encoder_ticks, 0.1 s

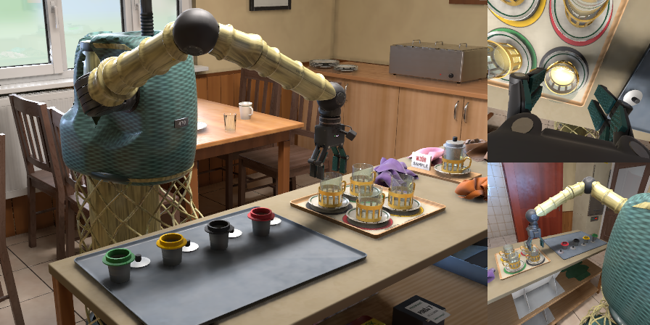R joints 116 7 60 97 -65 -63 86, 680 159 121, 0 0 -100, -17 -99 0, 86. Torso joints 619. Base. Camera 1636 -1311 669, -63 72 -29, 75 66 -1
3368,2129,2726,3150,1313,1333,3030,86,619,0,0,2048

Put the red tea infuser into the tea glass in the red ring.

3387,2191,2715,3205,1301,1334,3019,92,619,0,0,2048
